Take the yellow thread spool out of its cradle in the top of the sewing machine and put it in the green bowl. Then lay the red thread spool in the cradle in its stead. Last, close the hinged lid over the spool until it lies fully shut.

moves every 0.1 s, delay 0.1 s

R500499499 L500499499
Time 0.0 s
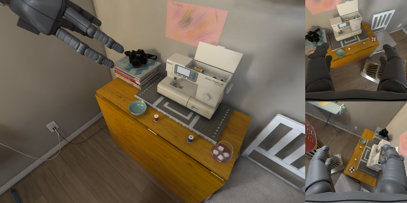C546 R590520312427561531525482595126t518426647i518574647m482574647r482426647e651534232 L473534328562568539550504414126t518574647i518426647m482426647r482574647e381549283

R499505508499503500500t500504500i500496500m500496500r500504500
R496513521498509499500t500507500i500493500m500493500r500507500
R493522532497514498500t500510500i500490500m500490500r500510500
R492528540496517498500t500510500i500490500m500490500r500510500
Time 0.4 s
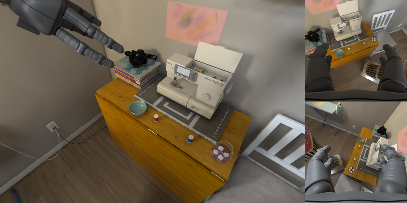C546 R589523318430562535532483593120t518432647i518568647m482568647r482432647e651534233 L473534327562568539550504414126t518574647i518426647m482426647r482574647e381549283

R492530544496518498500t500509500i500490500m500490500r500510500
R491530546496519498500t500507500i500490500m500490500r500510500
R492530545496519498500t500505500i500489500m500489500r500511500
R491530546496519498500t500505500i500489500m500489500r500511500
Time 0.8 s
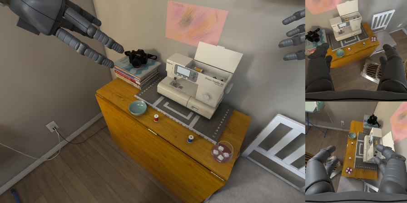C546 R586536337442566547554488583096t518443647i518556647m482556647r482444647e651533240 L473534327562568539550504414126t518574647i518426647m482426647r482574647e381549283

R491530545496520498500t500506500i500489500m500489500r500511500
R491530545496520498500t500507500i500489500m500489500r500511500
R491530545496520498500t500508500i500489500m500489500r500511500
R491529543496519498500t500508500i500496500m500496500r500504500
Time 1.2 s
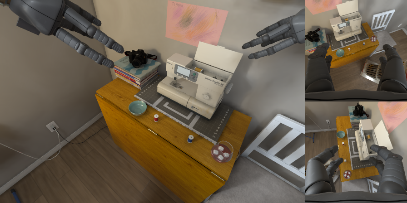C546 R583548353456570556572491569079t518449647i518544647m482544647r482456647e649535255 L473534327562568539550504414126t518574647i518426647m482426647r482574647e381549283

R491528541496520499500t500509500i500495500m500495500r500505500e486509542
R491528539496520499500t500509500e485507538
R491526538497520499500t500499499i500496499m500496499r500504499
R491525537497520499500t500506499i500487498m500487498r500513498
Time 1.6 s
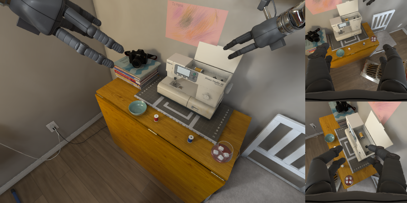C546 R580560371473575561588493547061t518460647i518537647m482537647r482463647e643538272 L473534327562568539550504414126t518574647i518426647m482426647r482574647e381549283

R491525535497520500500t500502500i500499500m500499500r500501500
R491524533497520500500t500505500i500497500m500497500r500503500
R491523532497521500500i500506501m500506501r500494501
R491522529497520501500t500501500
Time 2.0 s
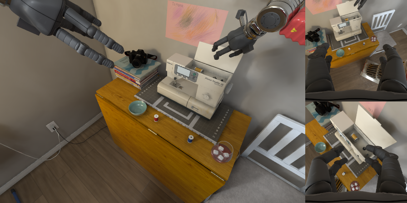C546 R576572388492578562598495518052t518464647i518532646m482532646r482468646e634542288 L473534327562568539550504414126t518574647i518426647m482426647r482574647e381549283

R491520527498520501500
R491519525498519501500
R491519523498519501500
R490518522498520501500
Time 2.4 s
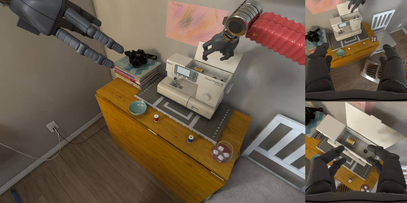C546 R573582399508581558600497490055t518464647i518536647m482536647r482465647e621546301 L473534327562568539550504414126t518574647i518426647m482426647r482574647e381549283

R490518522499520502500
R491517522499519502500
R491518522498519502500
R491517522498519501500
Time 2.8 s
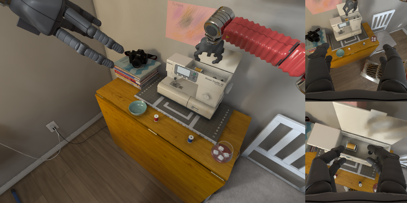C546 R569590409521583552593499463055t518464647i518536647m482536647r482464647e607549311 L473534327562568539550504414126t518574647i518426647m482426647r482574647e381549283

R491516521499518501500
R492514518499516501500
R494509512499511501500
R498504505500506501500
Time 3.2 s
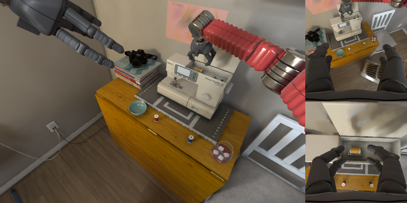C546 R566596416531585544582500443055t518464647i518536647m482536647r482464647e588550319 L473534327562568539550504414126t518574647i518426647m482426647r482574647e381549283

hold
hold
hold
hold
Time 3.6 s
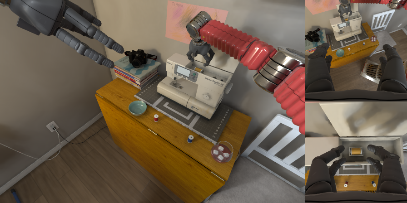C546 R566598418532585542579500439055t518464647i518536647m482536647r482464647e584550320 L473534327562568539550504414126t518574647i518426647m482426647r482574647e381549283

hold
R500498499
R500497498
R500496498
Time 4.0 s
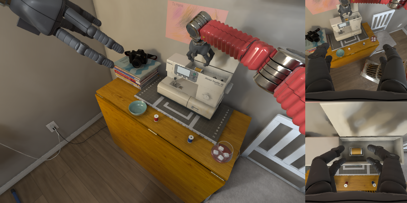C546 R566598418532585542579500439055t518464647i518536647m482536647r482464647e584550320 L473534327562568539550504414126t518574647i518426647m482426647r482574647e381549283

hold
hold
R502500499
R506510504
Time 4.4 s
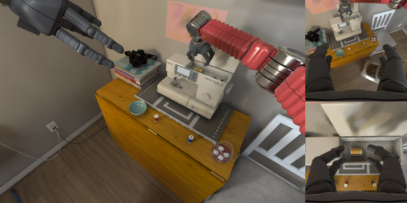C546 R566597418532585542579500439055t518464647i518536647m482536647r482464647e584550320 L473534327562568539550504414126t518574647i518426647m482426647r482574647e381549283

R510521509
R510526511
R508523510
R505518506
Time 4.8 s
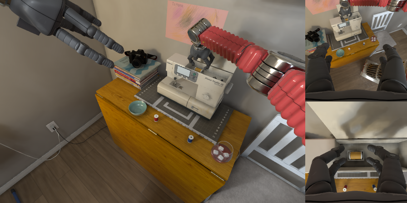C546 R569606421532585542579500439055t518464647i518536647m482536647r482464647e581552320 L473534327562568539550504414126t518574647i518426647m482426647r482574647e381549283

R503512502
R501505500
hold
hold
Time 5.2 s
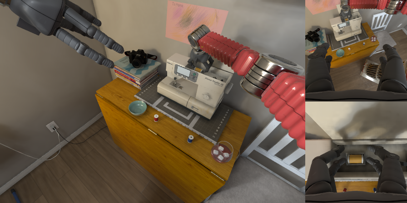C546 R570611423532585542579500439055t518464647i518536647m482536647r482464647e577554321 L473534327562568539550504414126t518574647i518426647m482426647r482574647e381549283

hold
R501498499t500511500i500490500m500491501r500509501
Rm500492501r500508501
Ri500490500m500491501r500509501
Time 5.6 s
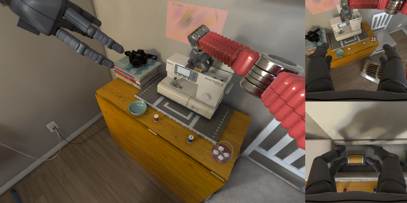C546 R570611423532585542579500439045t518470647i518532647m482532647r482468647e577554320 L473534327562568539550504414126t518574647i518426647m482426647r482574647e381549283

Rm500490500r500510500
Rm500490499r500510499
Rm500489499r500511499
Rr500510498
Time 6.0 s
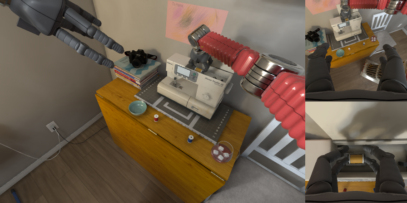C546 R570611423532585542579500439033t518475646i518525647m482528649r482473649e577554321 L473534327562568539550504414126t518574647i518426647m482426647r482574647e381549283

Rm500490498
hold
hold
R497484495
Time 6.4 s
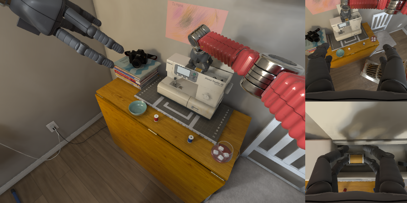C546 R570611423532585542579500439033t518475646i518524647m482527649r482473649e577554321 L473534327562568539550504414126t518574647i518426647m482426647r482574647e381549283

R493469491
R484462485500497500500
R473467479500493500500
R463480475500488500500
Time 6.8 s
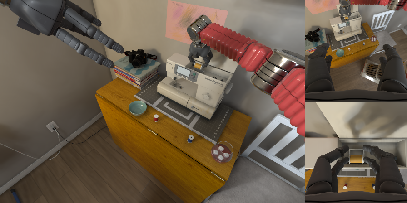C546 R567601420531585543580500440033t518475646i518524647m482527649r482473649e583551320 L473534327562568539550504414126t518574647i518426647m482426647r482574647e381549283

R456492473500484500500
R453501473500483500500
R453505476500483500500
R451509478500482500500
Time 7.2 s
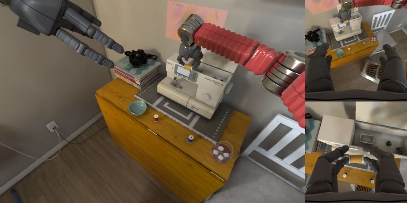C546 R548597409521584549592500460033t518475646i518524647m482527649r482473649e589551318 L473534327562568539550504414126t518574647i518426647m482426647r482574647e381549283

R451514481501482500500
R453519486501482500500
R453524491500482501500
R456527495500483500500
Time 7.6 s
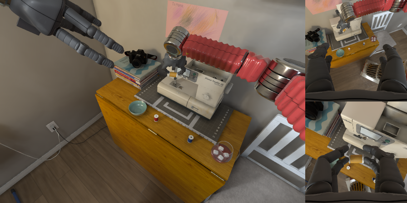C546 R527604403508584554599500485033t518475646i518524647m482527649r482473649e587555318 L473534327562568539550504414126t518574647i518426647m482426647r482574647e381549283

R457529496501484500500
R457529497501484501500
R457531497500483501500
R457530497501483500500
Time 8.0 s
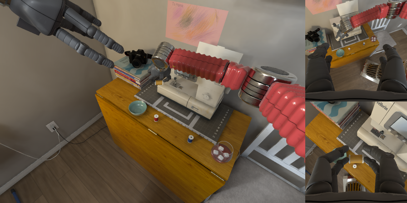C546 R509617401495584555600500509033t518475646i518524647m482527649r482473649e578561319 L473534327562568539550504414126t518574647i518426647m482426647r482574647e381549283

R458529497501484500500
R457530497501484500500
R458529498501484501500
R463525497501486501500
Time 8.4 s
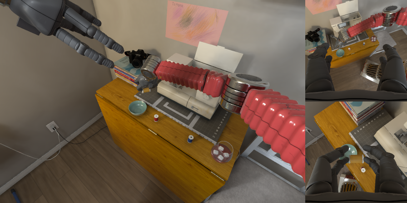C546 R493629401484583553596500529033t518475646i518524647m482527649r482473649e565567318 L473534327562568539550504414126t518574647i518426647m482426647r482574647e381549283

R469521497501488500500
R481512498500493500500
R492504499500497500500
hold
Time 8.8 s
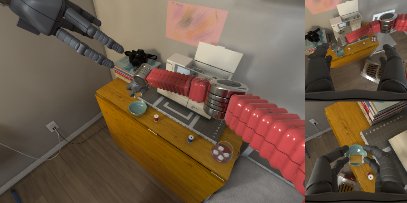C546 R479638400475583550590500545033t518475646i518524647m482527649r482473649e553570316 L473534327562568539550504414126t518574647i518426647m482426647r482574647e381549283

hold
hold
hold
L500499499
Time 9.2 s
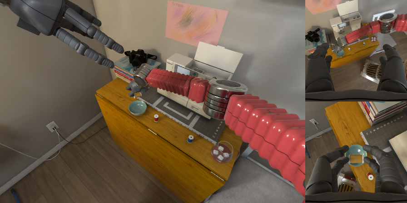C546 R479638400475583550589500545033t518475646i518524647m482527649r482473649e553570316 L473534327562568539550504414126t518574647i518426647m482426647r482574647e381549283

R500503499e501505500 L500503499e500504500
R501511499e501511501 L501511499e499511499
R501519499e501517501 L500519499e498519499
R500523500e499520501 L500524499e498524498
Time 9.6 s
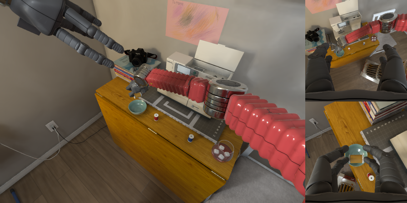C546 R479638400475583550589500545033t518475646i518524647m482527649r482473649e553569317 L473534328562568539550504414126t518574647i518426647m482426647r482574647e381548283

R500526499e498522500 L500526499e498525498
R500524499e499521500 L500524498e498524498
R500521499e501520501 L500521498e499522499
R500519499e501520502 L500519498e500521500
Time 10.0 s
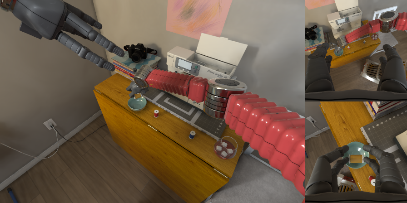C546 R479640400475583550589500545033t518475646i518524647m482527649r482473649e552568317 L473535327562568539550504414126t518574647i518426647m482426647r482574647e380548282

R500515499e503519502 L501515499e501519502
R500507499e503511502 L500508499
Re501503501
hold
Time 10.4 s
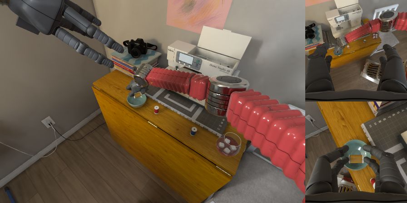C546 R479638400475583550589500545033t518475646i518524647m482527649r482473649e553568317 L473533327562568539550504414126t518574647i518426647m482426647r482574647e380548282

R500499498
hold
hold
R499508501
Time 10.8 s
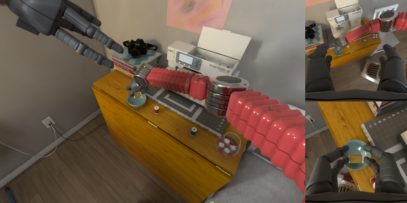C546 R479638400475583550589500545033t518475646i518524647m482527649r482473649e553568317 L473534327562568539550504414126t518574647i518426647m482426647r482574647e380548282

R497519502
R496527503
R496528504501499500500
R497523503
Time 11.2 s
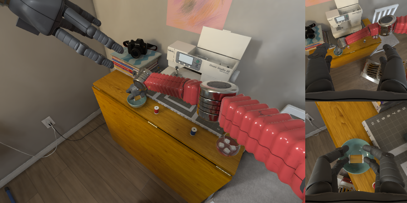C546 R478647401475583550589500545033t518475646i518524647m482527649r482473649e547571315 L473534327562568539550504414126t518574647i518426647m482426647r482574647e380548282

R498518502 L501498499
R499512501
R499505500
R500501500
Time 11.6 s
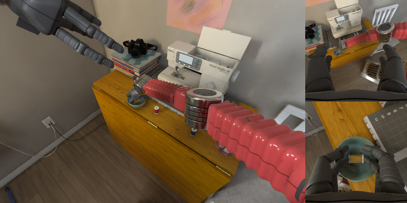C546 R477654402475583550589500546033t518475646i518524647m482527649r482473649e538574311 L473534327562568539550504414126t518574647i518426647m482426647r482574647e380548282

hold
hold
hold
Rm500503500r500497500
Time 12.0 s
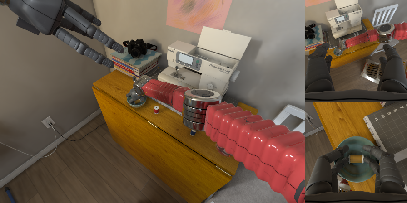C546 R477654402475583550589500546033t518475646i518524647m482527649r482473649e536574311 L473534327562568539550504414126t518574647i518426647m482426647r482574647e380548282

Rm500504500r500496500
Rm500505500r500495500
Rm500502500r500498500
Rm500499500
Rr500501499
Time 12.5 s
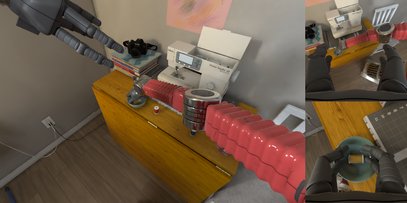C546 R477654403475583550589500546033t518475646i518524647m482532649r482469649e536574311 L473534327562568539550504414126t518574647i518426647m482426647r482574647e380548282

Rr500503499
Rr500503499
Rm500500499r500500499
Rr500499499
Rr500498500
Rm500501499
R500496499t500498500i500503499m500497498r500502499
R500484499t500494500i500506500m500500499r500499499
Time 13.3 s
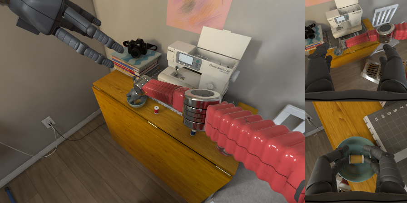C546 R477654402475583550589500546033t518475646i518524647m482530648r482471648e536574311 L473534327562568539550504414126t518574647i518426647m482426647r482574647e380548282

R501471499i500506500m500501499
R507465496501498501500
R513465491502496502500
R524475485503493503500r500499500
